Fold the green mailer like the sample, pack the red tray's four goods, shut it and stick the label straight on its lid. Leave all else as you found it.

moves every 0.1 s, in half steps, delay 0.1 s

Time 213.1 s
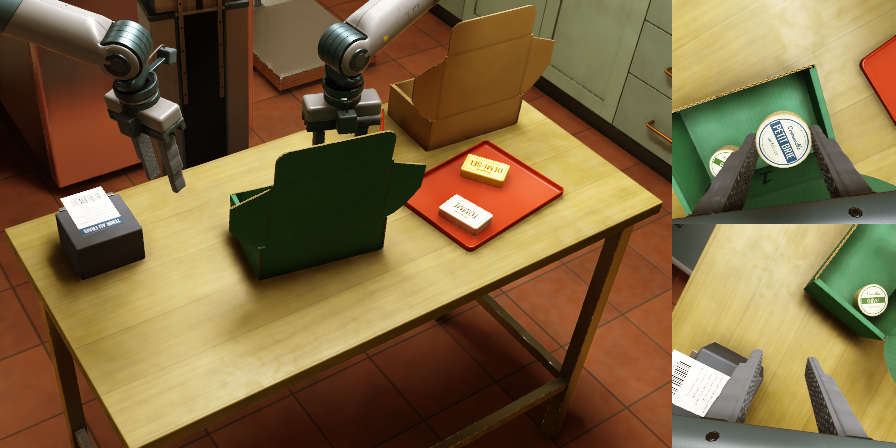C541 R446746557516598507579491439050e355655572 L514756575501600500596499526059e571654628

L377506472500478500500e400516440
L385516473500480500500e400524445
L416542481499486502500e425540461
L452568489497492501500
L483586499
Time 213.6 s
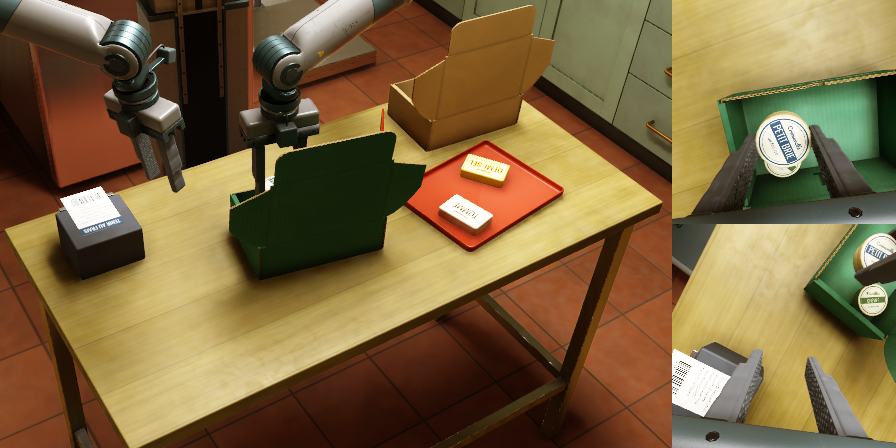C541 R445746557516598507579491439050e355655572 L491763569501600501592499539059e552660617

L497584501
L501572503
L501560503
L500546504
L501534503e488524497
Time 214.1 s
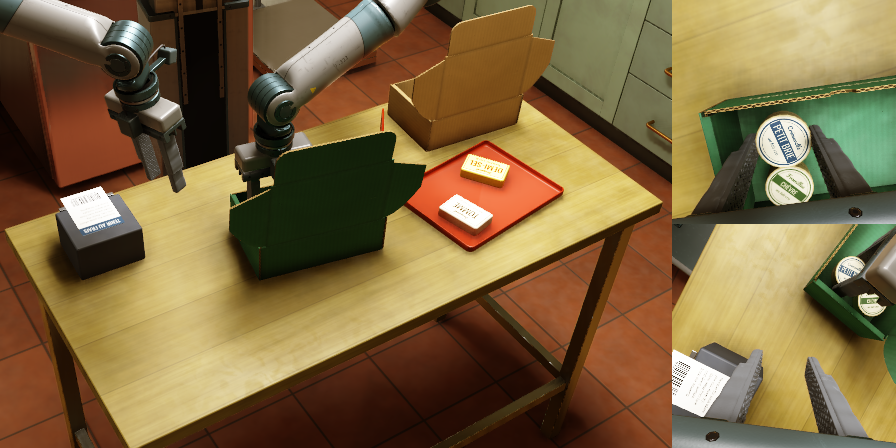C541 R446746557516598507579491439050e355655572 L491779569501600500592499539059e550672616

L501520503
hold
hold
hold
L504500502500500500508
L504496502
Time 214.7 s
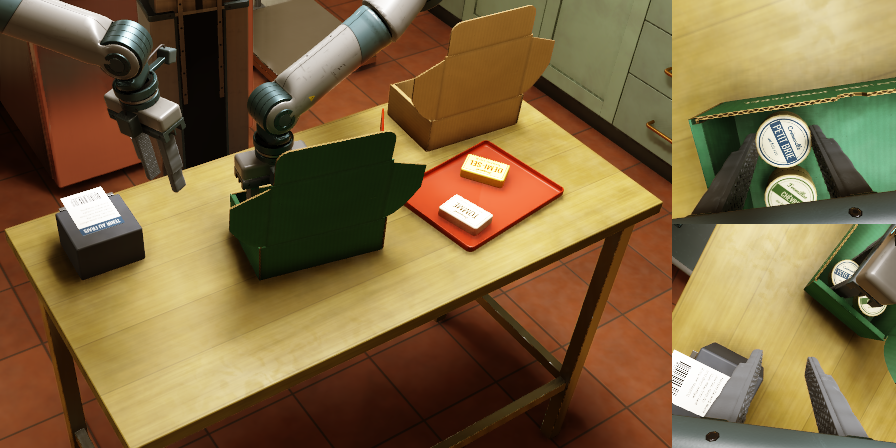C541 R446745557516598507579491439050e355655572 L491781569501600500592499539059e549673616

L504480502
L501456503
L501422503
Re505502498 L502398505e517436506
L515386511500502500500e529422513
